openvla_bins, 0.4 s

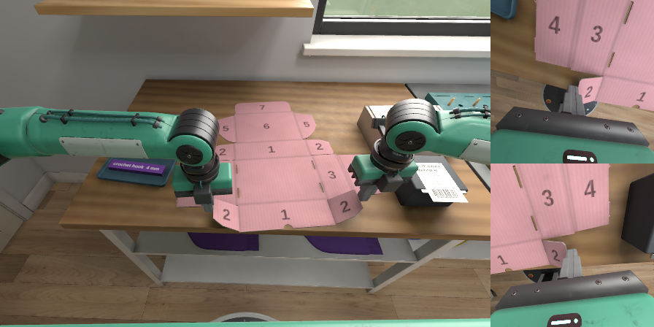R 279 74 547, 1 66 75, 100 -7 4, 0. L -83 96 529, -1 67 75, 100 -5 7, 0. Base. Head -1 49. Camera 517, 0 -66 -75

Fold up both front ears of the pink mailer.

148 140 145 128 128 128 0 107 143 142 128 128 128 0 128 128 128 128 128
